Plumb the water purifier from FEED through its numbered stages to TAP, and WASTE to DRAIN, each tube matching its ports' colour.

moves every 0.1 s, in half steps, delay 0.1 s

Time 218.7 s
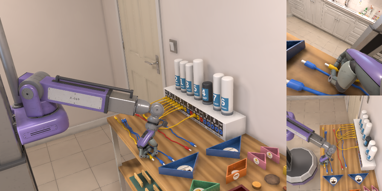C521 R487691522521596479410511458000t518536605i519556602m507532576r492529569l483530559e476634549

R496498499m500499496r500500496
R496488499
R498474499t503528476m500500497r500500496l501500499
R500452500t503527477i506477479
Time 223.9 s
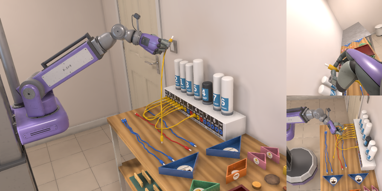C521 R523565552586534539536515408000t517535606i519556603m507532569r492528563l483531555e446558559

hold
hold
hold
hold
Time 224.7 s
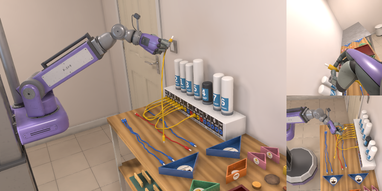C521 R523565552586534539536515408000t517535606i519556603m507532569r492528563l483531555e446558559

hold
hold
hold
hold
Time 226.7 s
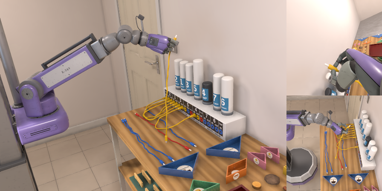C521 R530567562562534570571513431000t518535606i519556603m507532569r492529564l483531556e455559548

R533508538497440497500t504526478i506478480
R529518537496444499500t504529476i506476478
R522540532493456502500
R515568527488472504500t504528476
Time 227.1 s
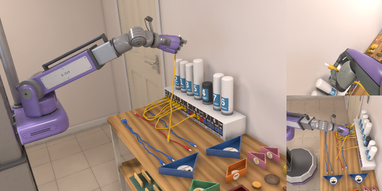C521 R535570570535536586591511459000t518536606i519556603m507532569r492529564l483531556e468561541

R506598519482490508500i506476477
R499620515477502510500
R493634512474510512500
R491638514472514513500
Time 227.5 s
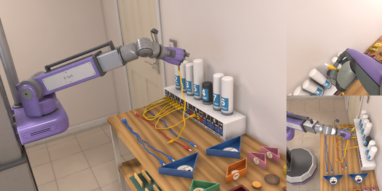C521 R535592573530549582591511460000t518536606i519556603m507532569r492529564l483531556e469573545

R488636521473518515500
R485632533473522520500
R479628550474526524500
R475622561475528527500
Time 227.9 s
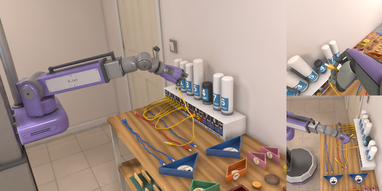C521 R533619578533566568583514446000t518536606i519556603m507532569r492529564l483531556e466588558

R473620571476530529500
R472618575478530530500
R472616575480530531500
R472616575481528533500
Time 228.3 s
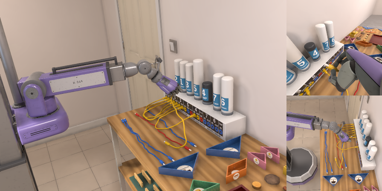C521 R527643592531580551568519429000t518536606i519556603m507532569r492529564l483531556e466599579

R472616573485528535500
R475614572487528534500
R481606568491526531500
R492596561492520527500
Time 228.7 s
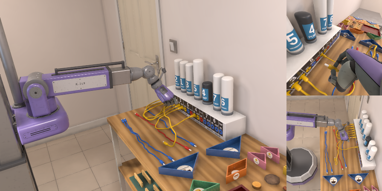C521 R522665605521590539549525416000t518536606i519556603m507532569r492529564l483531556e472612599

R507580550497514520500
R523564541497508514500
R532546529499504508500
R535532520
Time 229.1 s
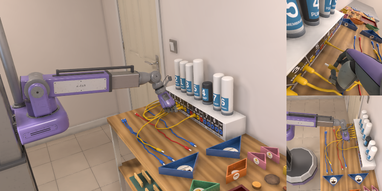C521 R525679614514593535540527412000t518536606i520556603m507532569r492529564l483531556e481621610

R528520511t503525480i505478481r500500498l501500500
R519512507t502521484i504481485m500499499r500499497l500500498
Rt502516488i504485489
R502500501t502514490i503486491l500500499
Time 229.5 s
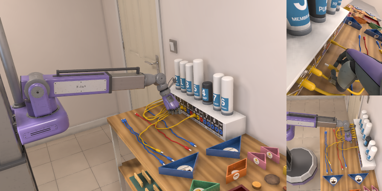C521 R530682616513593535540528412000t518536606i519556603m507532569r492528562l483531555e486624612

Rr499501500l501500501
hold
Ri503486490m500501501l501500502
hold
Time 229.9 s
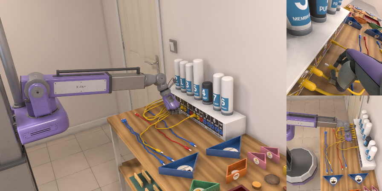C521 R530682616513593535540527413000t518535606i519556603m507532569r492529563l483531555e486624612

hold
R499496497
hold
R499496497
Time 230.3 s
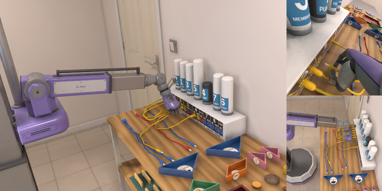C521 R530682616513593535540528413000t518535606i520556603m507532569r492529563l483531556e486624612

R499496497
hold
hold
R509500499
R516500502
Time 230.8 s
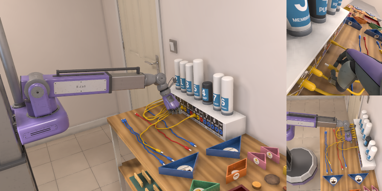C521 R530682616513593535540528413000t518535606i520556603m507532569r492529563l483531556e486624612

R522500504500498500500
R519498505
R515498506
R511498504
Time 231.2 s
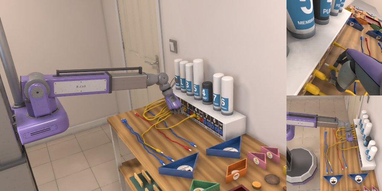C521 R534682617513593535541527413000t518535606i520556603m507532569r492529563l483531556e490624613

R509498504
R507498503
R506498502
hold
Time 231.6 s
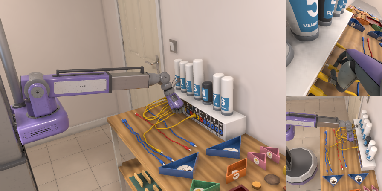C521 R535682618513593535541527413000t518535606i520556603m507532569r492529563l483531556e491624613

R501498498t502518487i504484488
Rt502520485i504482486
Rt503523482i505480483
R502498501t502519487i504483488m500500499r500500498l501500500
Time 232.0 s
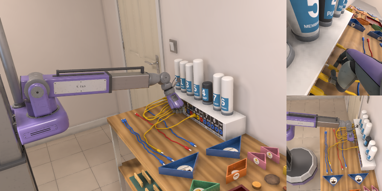C521 R536682618513593535541527413000t518535606i519556603m507532569r492529563l483531556e491624613

R506498502t502518488i504484488r500500499
R509496504t503520485i505482486l501500501
R511498504501502498500t504523483i505480483m500500501
R509498504501504498500t502513492i502489492m500500501l500500501
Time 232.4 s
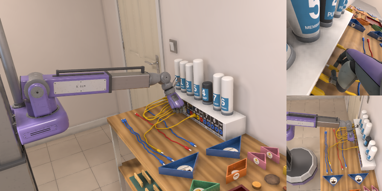C521 R537681618514593535540527413000t517535606i519556603m507532569r492529563l483531556e492624614

R507500505t501500500i500500501m500500501l500500499
Rt500499500i499501500m500500499l500500499
Rt501499500i499501500m500500499
Rt501499499
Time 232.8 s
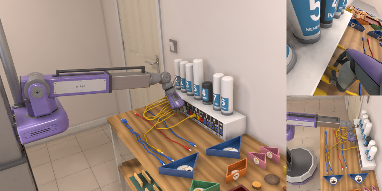C521 R537681618515592535539527412000t516534606i519558604m507532569r492529563l483531555e493624614

Rt501498500i500501500l500500501
Rt500494499i499504500m500500501r500500501
Rt500493500i498508501m500500503r500499505l501499505
Rt500497499i499506501m500502511r500501510l500500506
